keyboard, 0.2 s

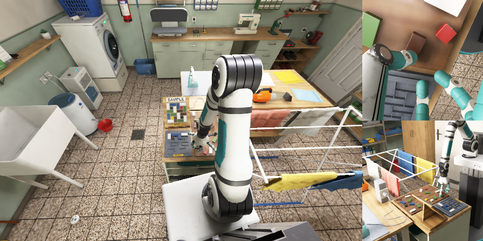R 125 821 434, 0 100 0, -63 0 -78, 35, tips 0 -25 146, 112 -36 129, 14 21 146, -15 21 147, -113 -37 129. Base. Camera 885, 0 78 63, 100 0 0

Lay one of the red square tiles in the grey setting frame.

> d30 f8 s17 q9
